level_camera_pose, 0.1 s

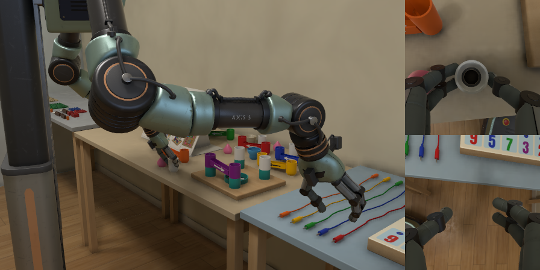R 272 368 775, 42 88 20, 69 -18 -70, 55, tips 0 -37 145, 12 35 147, -12 36 146. L -120 526 1539, 43 87 26, 51 0 -86, 33, tips 0 25 145, 12 -25 146, -12 -25 146. Base. Camera 566, 0 26 96, 100 1 0
R568592444542588520569482430055t500500500i500500500m500500500 L470632635543587526551500414033t500500500i500500500m500500500 B500500500

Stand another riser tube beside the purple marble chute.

Rt500501500 L470630635543587526551500414018t500488497i500509498m500508498
